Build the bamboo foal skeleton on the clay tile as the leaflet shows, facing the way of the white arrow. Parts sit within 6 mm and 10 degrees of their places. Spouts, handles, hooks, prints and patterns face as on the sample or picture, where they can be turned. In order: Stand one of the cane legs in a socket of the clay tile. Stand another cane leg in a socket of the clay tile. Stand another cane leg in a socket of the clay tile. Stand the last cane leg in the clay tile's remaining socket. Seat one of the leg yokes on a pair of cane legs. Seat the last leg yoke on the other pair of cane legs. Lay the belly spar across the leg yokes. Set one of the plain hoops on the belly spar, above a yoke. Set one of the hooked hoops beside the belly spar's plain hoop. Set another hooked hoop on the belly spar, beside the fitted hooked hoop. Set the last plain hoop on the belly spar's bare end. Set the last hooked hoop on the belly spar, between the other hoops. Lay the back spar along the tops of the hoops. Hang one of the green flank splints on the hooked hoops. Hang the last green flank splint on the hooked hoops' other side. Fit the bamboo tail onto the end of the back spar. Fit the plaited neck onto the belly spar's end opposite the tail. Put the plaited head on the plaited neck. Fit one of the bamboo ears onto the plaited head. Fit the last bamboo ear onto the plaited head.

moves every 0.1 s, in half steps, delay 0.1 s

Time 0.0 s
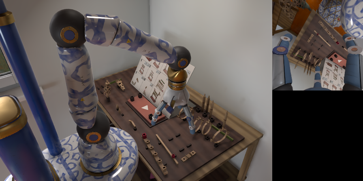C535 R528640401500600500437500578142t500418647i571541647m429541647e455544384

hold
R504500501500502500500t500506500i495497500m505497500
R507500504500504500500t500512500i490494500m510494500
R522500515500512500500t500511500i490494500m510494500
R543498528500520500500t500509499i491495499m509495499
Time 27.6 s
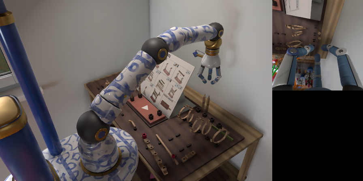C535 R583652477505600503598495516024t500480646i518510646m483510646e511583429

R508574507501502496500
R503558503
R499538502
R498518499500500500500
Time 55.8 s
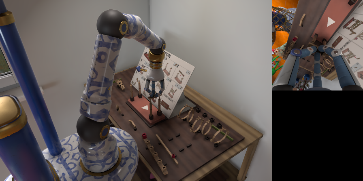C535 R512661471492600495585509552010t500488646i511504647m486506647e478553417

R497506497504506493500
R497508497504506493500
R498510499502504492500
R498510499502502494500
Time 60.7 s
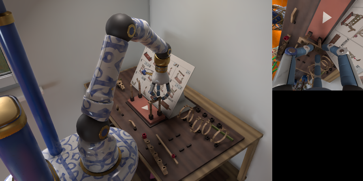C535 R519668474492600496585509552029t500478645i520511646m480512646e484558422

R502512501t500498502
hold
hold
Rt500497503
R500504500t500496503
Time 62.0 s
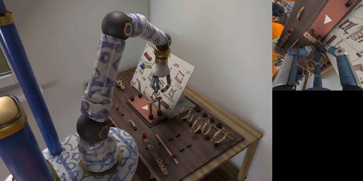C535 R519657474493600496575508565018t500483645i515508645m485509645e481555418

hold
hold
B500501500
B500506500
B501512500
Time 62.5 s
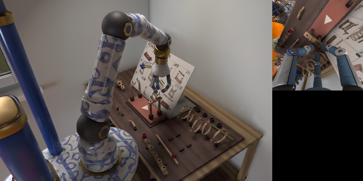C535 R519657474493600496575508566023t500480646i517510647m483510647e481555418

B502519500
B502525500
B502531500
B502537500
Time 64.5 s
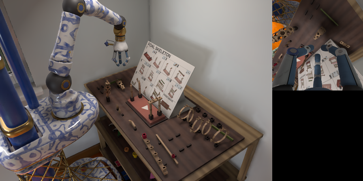C535 R466657552493600496575508566024t500480646i517510647m483510647e429555494

B502527500
B501521500
B501515500
B501509500
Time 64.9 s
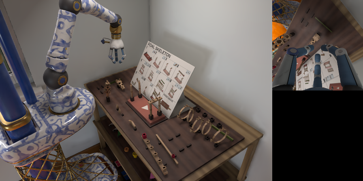C535 R460657560493600496575508566024t500480646i517510647m483510647e422555504

hold
hold
hold
hold
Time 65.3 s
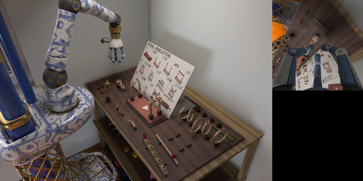C535 R459657562493600496575508566024t500480646i517510647m483510647e421555506

R501500504
R503500511
R506508527498500499500
R513516546496498499500
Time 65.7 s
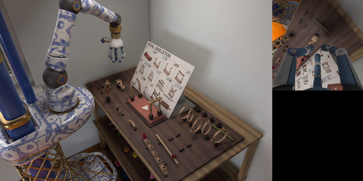C535 R459657563493600496575508566024t500480646i517510647m483510647e421556506

R524532564494498498500
R533546573495498496500
R545558571493498496500
R554562561493498496500
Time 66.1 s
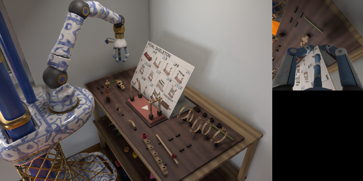C535 R465665577494599491574510566024t500480646i517510647m483510647e427565518

R563566551495498496500
R569566541495496496500
R576568526495496494500
R577568516495498494500
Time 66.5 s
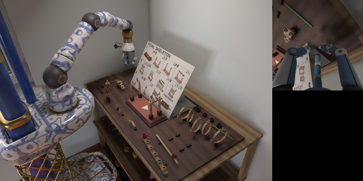C535 R478679586496599485573513567024t500480646i517510647m483510647e436584531

R569558507497498497500
R560550502497498497500
R540534498
R520516498
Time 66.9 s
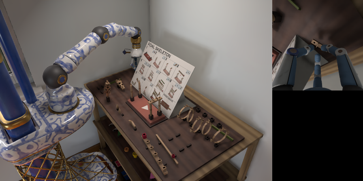C535 R492691587498598482573514567024t500480646i517510647m483510647e444604537

R506504500
hold
R502500501
hold
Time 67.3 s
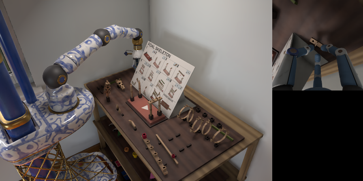C535 R493692587499598482573513568024t500480646i517510647m483510647e445608537

hold
hold
R499510497
R499524496500502500500
R500538492
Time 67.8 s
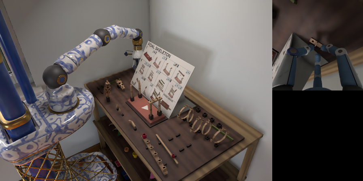C535 R493693587499598482573513567024t500480646i517510647m483510647e445608537

R502544492500502500500t500502500i498499500m502499500
R500534492t500504500i496498500m504497500
R499520496t500504500i496497500
R501508498t500504500i496497500m504497500
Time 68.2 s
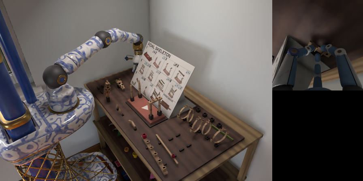C535 R493701585498598482574513566018t500483646i515509647m485509647e446611537

Rt500504500i496497500m505498500
R500500500t500504501i495498500m505498500
Rt500504500i500500499m501500499
Rt500501499i497499498m504498498
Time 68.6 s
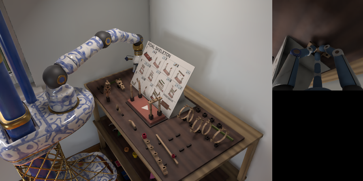C535 R493701585499598482574513566012t500486647i512506648m487507648e446611537

Rt500503498i494497497m507497497
hold
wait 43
R500496500
R497488501
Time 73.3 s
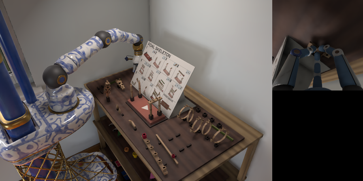C535 R493701585499598482574513566011t500487646i512506647m487506648e446611537

R497468503
R495448503
R490426499
R482412492500502500500
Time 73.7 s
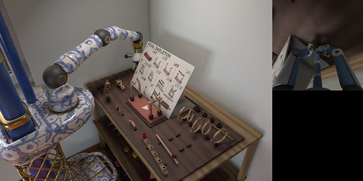C535 R493695586499598482574513567010t500488646i512505647m487506648e445607537

R464406482500504500500
R447412475
R433416466499504502500
R427424460499506502500
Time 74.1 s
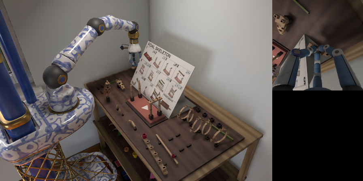C535 R486677583499599483575512566010t500488646i512505647m487506648e439589532

R424430455
R425432451497504501500
R428432444497506501500
R433432439499506502500
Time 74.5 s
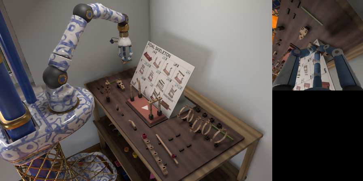C535 R470661574498599483576512563010t500488646i512505647m487506648e428569522

R439432433499506502500
R448436427497506501500
R465454420497506501500
R481472412497506501500
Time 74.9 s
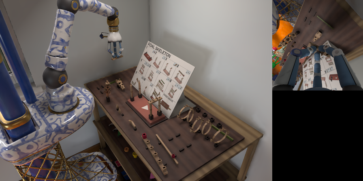C535 R459649563498599484579512561010t500488646i512505647m487506648e417555507

R503486411499506504500
R523496409499508502500
R543500409497508501500
R557504411497506501500
